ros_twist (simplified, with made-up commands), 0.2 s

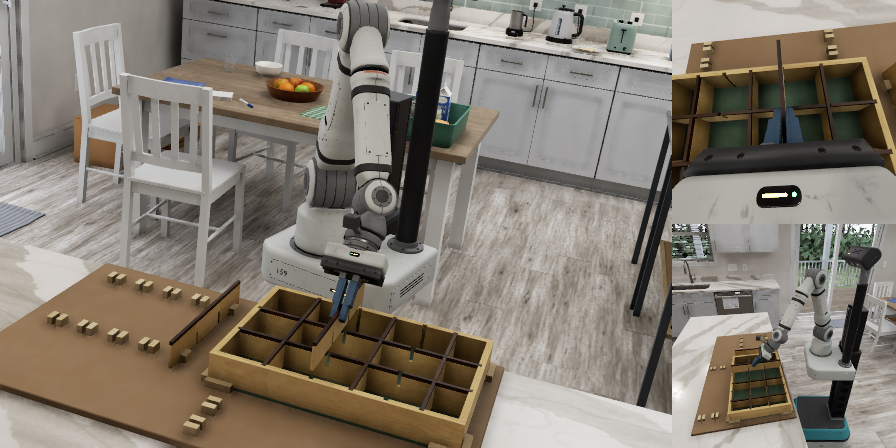R 500 286 135, 67 13 -73, 20 -98 0, 5. Base. Camera 1666 880 835, -82 -44 -38, -50 86 11

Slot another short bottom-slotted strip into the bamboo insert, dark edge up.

twist: {linear: {x: 0.000, y: 0.001, z: -0.017}, angular: {x: 0.00, y: 0.00, z: 0.00}}
gripper: {position: 0.000}
cmd_vel: {linear: {x: 0.000, y: 0.000}, angular: {z: 0.00}}
